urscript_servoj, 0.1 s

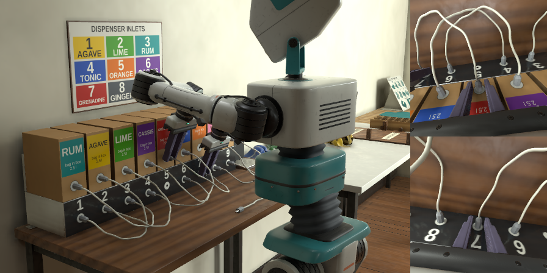R joints 95 31 -112 97 -110 60 -114, 568 -129 903, 40 5 -92, -13 99 -1, 30. L joints 105 21 -104 97 -101 77 -95, 547 70 1007, 40 5 -92, -13 99 0, 30. Torso joints 397. Base. Camera -772 1247 1451, 68 -70 -21, -72 -70 -1
servoj([1.6623, 0.5475, -1.9490, 1.6868, -1.9276, 1.0404, -1.9887]) # right
rq_move(196) # right
servoj([1.8301, 0.3636, -1.8192, 1.6854, -1.7642, 1.3432, -1.6561]) # left
rq_move(194) # left
set_torso([0.397])
set_base([0.000, 0.000, 0.0000])

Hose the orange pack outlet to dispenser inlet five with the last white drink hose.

servoj([1.7141, 0.5830, -1.9295, 1.7608, -1.8980, 1.0887, -1.9772]) # right
servoj([1.8457, 0.3670, -1.8054, 1.7035, -1.7385, 1.3650, -1.6515]) # left
set_base([0.000, 0.000, 0.0001])
